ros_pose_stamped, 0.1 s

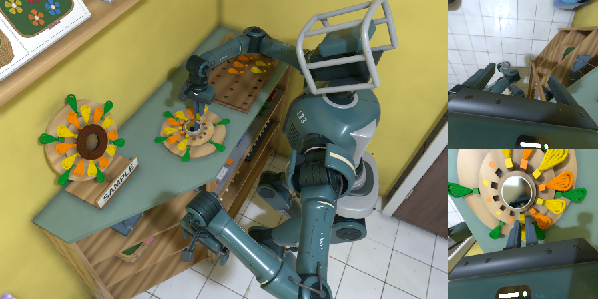R 477 -94 866, 0 1 -100, 99 -17 0, 10. L 309 445 935, 0 -1 -100, 91 -40 0, 110. Base. Camera 192 827 1840, 12 -61 -78, -97 -23 3
right_pose: {position: {x: 0.4772, y: -0.0943, z: 0.8656}, orientation: {x: -0.765, y: -0.644, z: -0.006, w: 0.004}}
right_gripper: {position: 0.0097}
left_pose: {position: {x: 0.3093, y: 0.4448, z: 0.9348}, orientation: {x: 0.838, y: 0.546, z: -0.003, w: 0.004}}
left_gripper: {position: 0.1100}
base: {forward: 0.0000, left: 0.0000, turn_left: 0.000}

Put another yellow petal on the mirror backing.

right_pose: {position: {x: 0.4771, y: -0.0943, z: 0.8560}, orientation: {x: -0.765, y: -0.644, z: -0.005, w: 0.004}}
right_gripper: {position: 0.0000}
left_pose: {position: {x: 0.3093, y: 0.4447, z: 0.9348}, orientation: {x: 0.838, y: 0.546, z: -0.003, w: 0.004}}
base: {forward: -0.0001, left: 0.0000, turn_left: 0.000}
